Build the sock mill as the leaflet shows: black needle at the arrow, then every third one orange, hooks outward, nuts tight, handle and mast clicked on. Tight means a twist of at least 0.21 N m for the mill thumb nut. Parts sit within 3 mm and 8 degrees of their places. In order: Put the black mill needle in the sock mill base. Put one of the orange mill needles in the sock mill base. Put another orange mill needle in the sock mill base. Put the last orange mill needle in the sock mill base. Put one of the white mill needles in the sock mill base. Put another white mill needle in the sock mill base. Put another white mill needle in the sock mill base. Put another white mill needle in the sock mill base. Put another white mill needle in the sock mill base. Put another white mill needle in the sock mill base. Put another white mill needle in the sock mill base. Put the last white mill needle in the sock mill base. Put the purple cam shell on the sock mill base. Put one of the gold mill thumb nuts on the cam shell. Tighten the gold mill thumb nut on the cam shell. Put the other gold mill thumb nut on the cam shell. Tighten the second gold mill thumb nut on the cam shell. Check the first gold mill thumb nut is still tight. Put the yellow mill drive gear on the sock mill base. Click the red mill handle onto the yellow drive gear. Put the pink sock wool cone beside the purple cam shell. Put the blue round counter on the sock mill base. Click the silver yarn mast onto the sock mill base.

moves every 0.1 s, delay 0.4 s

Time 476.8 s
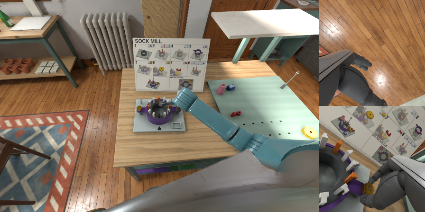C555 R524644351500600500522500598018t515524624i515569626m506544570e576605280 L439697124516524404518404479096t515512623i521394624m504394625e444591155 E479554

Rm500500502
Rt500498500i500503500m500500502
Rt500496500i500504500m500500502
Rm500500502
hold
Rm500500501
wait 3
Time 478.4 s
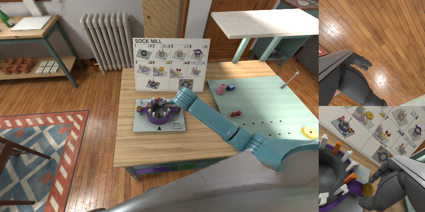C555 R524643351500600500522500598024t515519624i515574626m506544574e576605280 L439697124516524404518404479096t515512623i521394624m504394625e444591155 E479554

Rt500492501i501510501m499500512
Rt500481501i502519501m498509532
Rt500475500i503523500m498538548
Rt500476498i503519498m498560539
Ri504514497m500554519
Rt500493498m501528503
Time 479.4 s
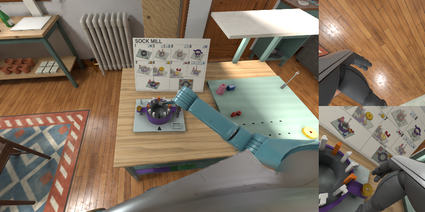C555 R524643351500600500522500598092t515490624i519600626m504595626e576605280 L439697124516524404518404479096t515512623i521394624m504394625e444591155 E479554

hold
R500499500500502500500t500509501i500495501m500496500
R500495500500507500500t500515502i500490501m500490500
R499491500500513500500t500516501i500489500m500488500
R500490500500518500500t500513500i500493499m500488500
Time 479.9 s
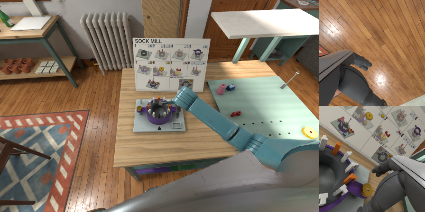C555 R524643351500600500522500598096t515488623i521605625m504606625e576605280 L439697124516524404518404479096t515512623i521394624m504394625e444591155 E479554

R500490500500519500500t500511500i500492499m500488500e481501506
R500490500500516499500t500512500i500489500m500488500
R500492501500511499500t500507500i500488500m500488500
R501496500500506500500t500504500i500489500m500490500
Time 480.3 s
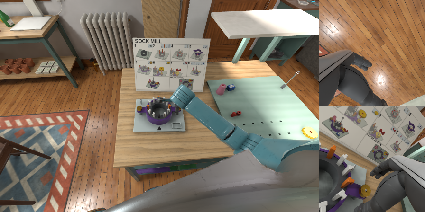C555 R524640350500600500535500594076t515503625i521593626m504596625e573606281 L439697124516524404518404479096t515512623i521394624m504394625e444591155 E479554

R500499500t500503500i500495500m500495500
Ri500497500m500496500
Rt500504499i500497499
R500500500500497500500t500501500i500499500
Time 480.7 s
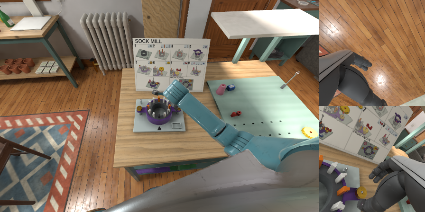C555 R524637351500600500554500584052t515515625i521581625m504581626e566606283 L439697124516524404518404479096t515512623i521394624m504394625e444591155 E479554

R500500500500490500500
R500501500499484500500
R501501500500482500500
R500501500500482500500
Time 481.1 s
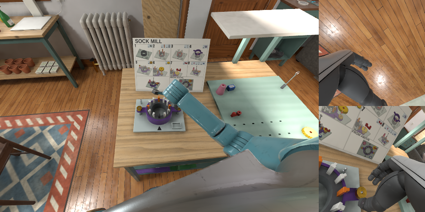C555 R524637351500600501554500584043t515518624i521576625m504576625e565606283 L439697124516524404518404479096t515512623i521394624m504394625e444591155 E479554

R500501500500482500500
R500502501500482500500
R500503501500482500500
R500503500500482500500
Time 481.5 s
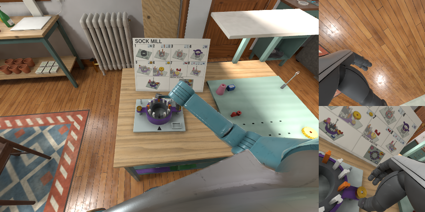C555 R524637351500600500534500594044t515517625i521577625m504576625e571605282 L439697124516524404518404479096t515512623i521394624m504394625e444591155 E479554

R500503500499482500500
R500504500499482501500
R500505500500482501500e520489504
R501505500500482500500
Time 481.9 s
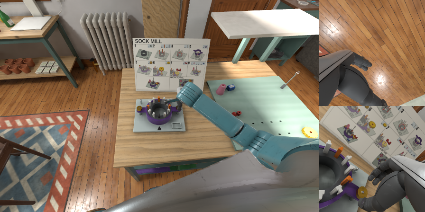C555 R524638351501600500507500600044t515517625i521577625m504576625e579603282 L439697124516524404518404479096t515512623i521394624m504394625e444591155 E479554

R501505500500482500500
R500505500500482501500
R500506500500482501500
R500506501500482500500
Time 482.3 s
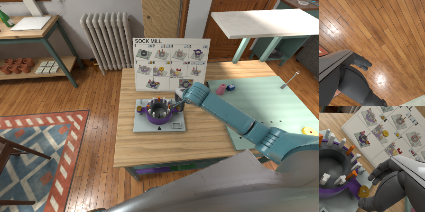C555 R524640351500600500480500598044t515517625i521577625m504576625e587599283 L440697124516524404518404479096t515512623i521394624m504394625e444591155 E479554

R500507501499482500500
R500506500499485500500
R500503500500492500500
R500501500
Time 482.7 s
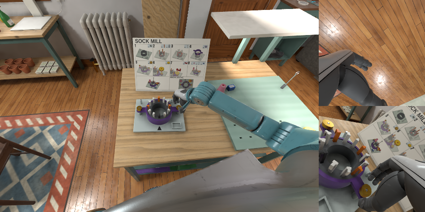C555 R524642351500600500454500589044t515517625i521577625m504576625e593595285 L440697124516524404518404479096t515512623i521394624m504394625e444591155 E479554

hold
hold
R500499500500500501500
R500499499
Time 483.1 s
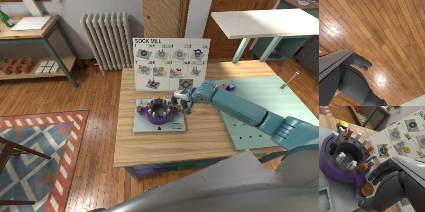C555 R524644351501600500440501580044t515517625i521577625m504576625e596591288 L439697124516524404518404479096t515512623i521394624m504394625e444591155 E479554

hold
hold
hold
Rt500505500i500495500m500495500
hold
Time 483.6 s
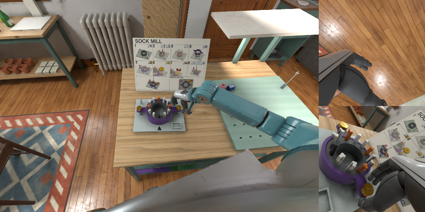C555 R524644351500600500440500580044t515517625i521577625m504576625e597591287 L439697124516524404518404479096t515512623i521394624m504394625e444591155 E479554

Rt500505500i500495500m500495500
Rt500505500i500495500m500494500
Rt500504500i500495500m500495500
Rt500505500i500495500m500494500
Rt500505500i500495500m500494500
Rt500505500i500495500m500494500
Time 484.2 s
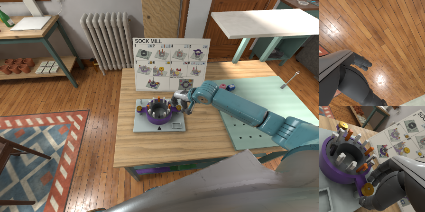C555 R524644351500600500440500580035t515521625i521572625m504571625e597591287 L440697124516524404518404479096t515512623i521394624m504394625e444591155 E479554

Rt500502500i500497500m500494500
Rm500499499
Rt501513496i500491497m500496498
Rt502525491i500484494m501493496
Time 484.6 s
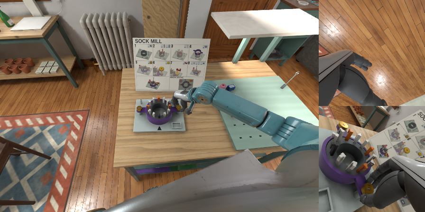C555 R524644351500600500440500580024t515526625i521566626m504565626e597591287 L440697124516524404518404479096t515512623i521394624m504394625e444591155 E479554

Rt503532487i499479492m501490495
hold
Rm500490496
Ri499479492
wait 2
R500499501500508500500
R500500501500515500500
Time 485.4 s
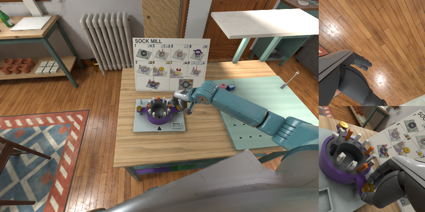C555 R524644351500600500440500580018t516530624i520564625m504561625e597591287 L439697124516524404518404479096t515512623i521394624m504394625e444591155 E479554

R500500501500519500500
R500499501500519499500
R500499501501519499500
R501500501501519500500
R501499501500519500500
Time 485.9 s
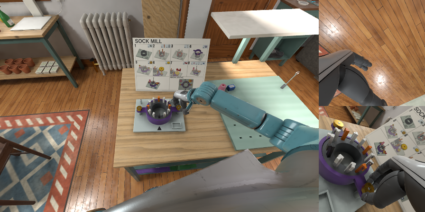C555 R524644350500600499449500586018t514530624i520564625m504561625e595593286 L439697124516524404518404479096t515512623i521394624m504394625e444591155 E479554

R500499501500519499500
R500500501500519499500t507531488
R501499500500517500500
R501499500500511500500
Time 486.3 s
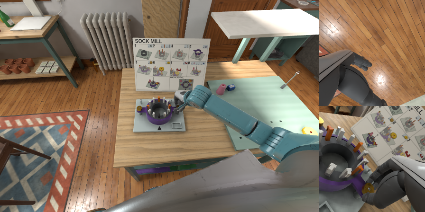C555 R524644351500600500475500597017t512529624i520563625m504561625e589599282 L440697124516524404518404479096t515512623i521394624m504394625e444591155 E479554

hold
hold
R501500500500507500500t509531487
R501499501500514499500
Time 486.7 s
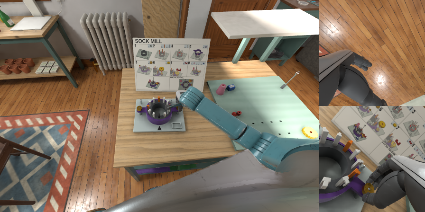C555 R524644351500600500501500600017t512529624i520563625m504561625e581603280 L440697124516524404518404479096t515512623i521394624m504394625e444591155 E479554

R501499501500516499500
R500499500500516500500
R500499500501517500500
R500499500501516500500
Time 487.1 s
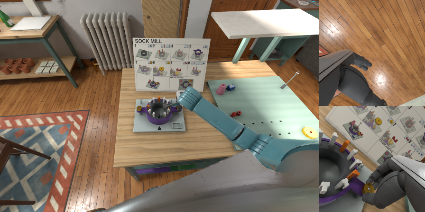C555 R524644351500600500509500600017t513529624i520563625m504561625e579604280 L440697124516524404518404479096t515512623i521394624m504394625e444591155 E479554

R500499500500510500500
hold
hold
R501499501500504500500e497499504
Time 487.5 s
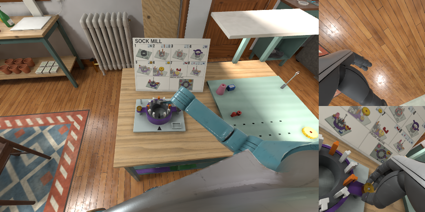C555 R524644351500600500532500595017t514529624i520563625m504560625e571607279 L440697124516524404518404479096t515512623i521394624m504394625e444591155 E479554

R501499501500509500500e492499504
R500499501500511499500
R500499501500510499500
R501499501500507500500t510531487m501492496
